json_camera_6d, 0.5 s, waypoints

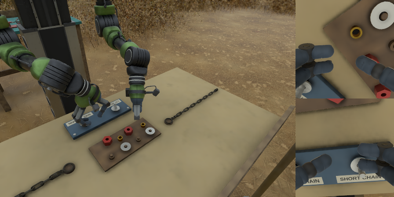R -207 83 684, 0 79 61, -77 39 -51, 32, tips 0 -25 129, 12 24 130, -12 24 130. L -43 71 730, -3 80 60, 3 60 -80, 27, tips 0 23 129, 12 -22 130, -12 -22 130. Base. Camera 1411, 3 -80 -60
{"right": {"position": [-0.207, 0.083, 0.684], "rotation": [0.636, 0.473, -0.610, -0.772, 0.387, -0.505], "gripper": 0.032, "thumb": [0.000, -0.025, 0.129], "index": [0.012, 0.024, 0.130], "middle": [-0.012, 0.024, 0.130]}, "left": {"position": [-0.043, 0.071, 0.730], "rotation": [0.999, 0.002, 0.044, 0.034, 0.598, -0.801], "gripper": 0.027, "thumb": [0.000, 0.023, 0.129], "index": [0.012, -0.022, 0.130], "middle": [-0.012, -0.022, 0.130]}, "base": [0.000, 0.000, 0.000]}

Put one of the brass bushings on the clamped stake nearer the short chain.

{"right": {"position": [-0.155, 0.101, 0.671], "rotation": [0.892, 0.288, -0.350, -0.453, 0.537, -0.712], "gripper": 0.031, "thumb": [0.000, -0.024, 0.130], "index": [0.012, 0.023, 0.130], "middle": [-0.012, 0.023, 0.130]}, "left": {"position": [-0.019, 0.099, 0.729], "rotation": [0.999, -0.001, 0.042, 0.034, 0.598, -0.801], "gripper": 0.028, "thumb": [0.000, 0.023, 0.130], "index": [0.012, -0.022, 0.131], "middle": [-0.012, -0.022, 0.131]}, "base": [0.000, 0.000, 0.000]}
